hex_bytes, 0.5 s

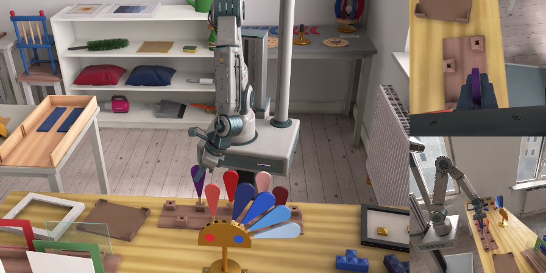R -61 879 1229, -47 88 6, 11 0 99, 7. Base. Camera 1025, -2 51 86, 100 4 0

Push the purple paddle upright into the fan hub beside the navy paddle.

9E665A482809828802FFF800800800
